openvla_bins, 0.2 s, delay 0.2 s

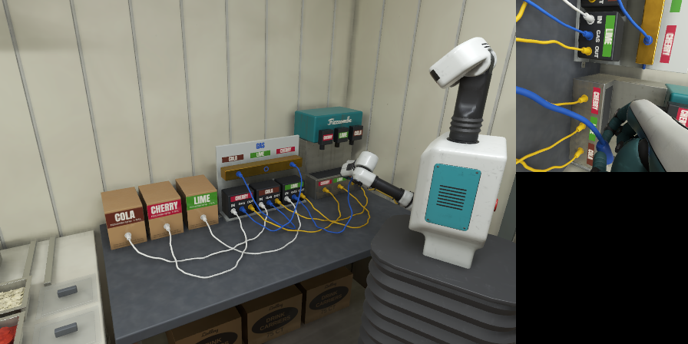R 443 33 1520, 50 38 78, -80 -14 58, 4, tips 18 34 106, 18 59 108, 7 45 62, -10 43 56, -22 42 51. Base. Camera 753, 0 -94 -35

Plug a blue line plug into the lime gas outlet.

95 113 118 125 105 120 0 128 128 128 128 128 128 128 128 128 128 128 128 128 128 128 128 128 128
